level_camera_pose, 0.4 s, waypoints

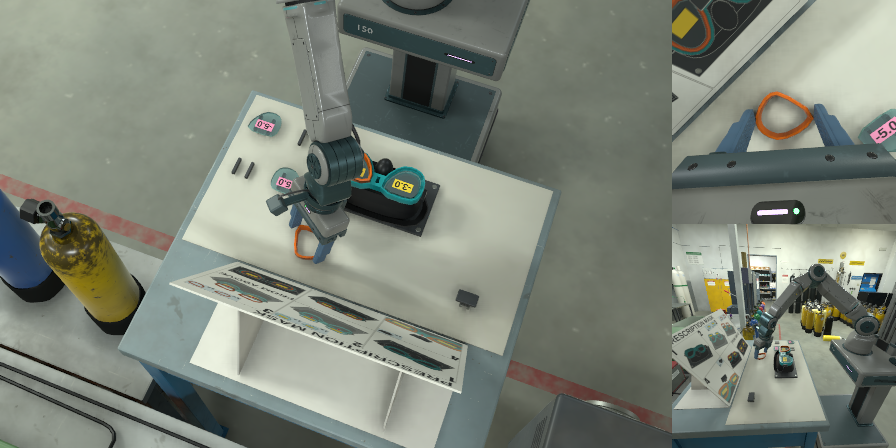R -60 1268 574, -23 96 -15, -53 1 85, 70. Camera 1288, -1 90 43, 100 1 0
R485817394477596485447501585070

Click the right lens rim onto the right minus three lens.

R485815394477596485446501584064
